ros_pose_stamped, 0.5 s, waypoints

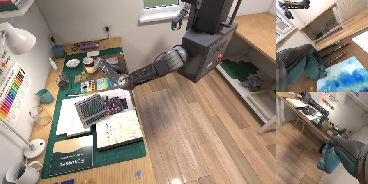R 450 -332 989, 0 0 -100, 35 94 0, 6, tips 18 32 106, 18 62 108, 6 43 74, -10 40 66. L 541 314 761, -4 -8 -100, 31 95 -8, 5, tips 18 -32 106, 18 -62 108, 6 -43 74, -10 -40 66. Base. Camera -364 818 1678, 52 -42 -75, -66 -75 -5
right_pose: {position: {x: 0.4502, y: -0.3315, z: 0.9889}, orientation: {x: -0.177, y: -0.984, z: -0.001, w: 0.001}}
right_gripper: {position: 0.0057}
right_thumb: {thumb_x: 0.0177, thumb_y: 0.0321, thumb_z: 0.1062}
right_index: {index_x: 0.0182, index_y: 0.0623, index_z: 0.1080}
right_middle: {middle_x: 0.0062, middle_y: 0.0433, middle_z: 0.0737}
right_ring: {ring_x: -0.0098, ring_y: 0.0403, ring_z: 0.0658}
left_pose: {position: {x: 0.5408, y: 0.3143, z: 0.7614}, orientation: {x: -0.157, y: -0.987, z: 0.041, w: 0.013}}
left_gripper: {position: 0.0054}
left_thumb: {thumb_x: 0.0181, thumb_y: -0.0319, thumb_z: 0.1057}
left_index: {index_x: 0.0181, index_y: -0.0616, index_z: 0.1080}
left_middle: {middle_x: 0.0064, middle_y: -0.0431, middle_z: 0.0745}
left_ring: {ring_x: -0.0099, ring_y: -0.0401, ring_z: 0.0657}
base: {forward: 0.0000, left: 0.0000, turn_left: 0.000}

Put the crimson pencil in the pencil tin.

right_pose: {position: {x: 0.4502, y: -0.3313, z: 0.9888}, orientation: {x: -0.177, y: -0.984, z: -0.001, w: 0.001}}
right_gripper: {position: 0.0061}
right_thumb: {thumb_x: 0.0178, thumb_y: 0.0321, thumb_z: 0.1062}
right_index: {index_x: 0.0181, index_y: 0.0622, index_z: 0.1080}
right_middle: {middle_x: 0.0062, middle_y: 0.0434, middle_z: 0.0732}
right_ring: {ring_x: -0.0098, ring_y: 0.0403, ring_z: 0.0659}
left_pose: {position: {x: 0.5411, y: 0.3140, z: 0.7466}, orientation: {x: -0.157, y: -0.987, z: 0.041, w: 0.012}}
left_thumb: {thumb_x: 0.0183, thumb_y: -0.0312, thumb_z: 0.1057}
left_middle: {middle_x: 0.0064, middle_y: -0.0433, middle_z: 0.0741}
left_ring: {ring_x: -0.0100, ring_y: -0.0401, ring_z: 0.0658}
base: {forward: 0.0001, left: 0.0001, turn_left: 0.000}
